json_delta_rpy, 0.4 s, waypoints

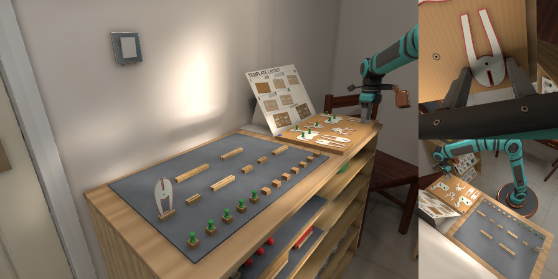R 646 -529 31, 0 0 -100, 27 -96 0, 51. Base. Camera 47 574 377, 83 -43 -35, -48 -88 -6

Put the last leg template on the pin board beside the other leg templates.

{"arm": {"position": {"x": -0.9, "y": 4.3, "z": 11.0}, "rotation": {"roll": 0.0, "pitch": 0.1, "yaw": 0.0}, "grip": 0.57}, "base": {"forward": 0.2, "left": -0.1, "turn_left": 0.0}}
